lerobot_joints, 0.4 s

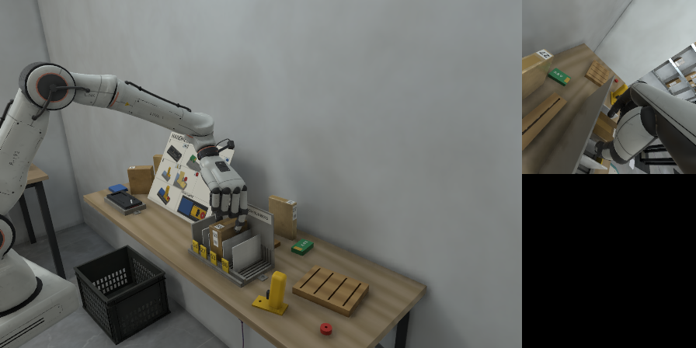R joints 18 27 92 -66 86 77, 555 -308 129, -14 2 -99, -26 -96 2, 41, tips 21 23 177, 21 109 178, 9 62 103, -14 56 88, -31 57 81. Torso joints 524. Base. Camera -225 -934 643, 79 51 -35, 54 -84 -3
{"j1.pos": 18.1, "j2.pos": 26.7, "j3.pos": 92.2, "j4.pos": -65.7, "j5.pos": 85.7, "j6.pos": 76.6, "grip.pos": 30, "thumb_x.pos": 21.1, "thumb_y.pos": 23.5, "thumb_z.pos": 176.8, "index_x.pos": 20.9, "index_y.pos": 109.2, "index_z.pos": 178.1, "middle_x.pos": 9.2, "middle_y.pos": 61.6, "middle_z.pos": 103.1, "ring_x.pos": -13.9, "ring_y.pos": 56.1, "ring_z.pos": 88.4, "little_x.pos": -30.9, "little_y.pos": 56.6, "little_z.pos": 80.9, "t1.pos": 523.7, "forward.pos": 0.0, "left.pos": 0.0, "turn_left.pos": 0.0}

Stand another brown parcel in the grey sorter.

{"j1.pos": 18.5, "j2.pos": 19.4, "j3.pos": 96.8, "j4.pos": -66.1, "j5.pos": 88.1, "j6.pos": 73.6, "grip.pos": 30, "thumb_x.pos": 21.2, "thumb_y.pos": 23.1, "thumb_z.pos": 176.8, "index_x.pos": 21.0, "index_y.pos": 109.3, "index_z.pos": 178.0, "middle_x.pos": 9.2, "middle_y.pos": 61.9, "middle_z.pos": 104.4, "ring_x.pos": -13.8, "ring_y.pos": 56.7, "ring_z.pos": 92.8, "little_x.pos": -30.0, "little_y.pos": 56.6, "little_z.pos": 83.8, "t1.pos": 523.7, "forward.pos": 0.0, "left.pos": 0.0, "turn_left.pos": 0.0}
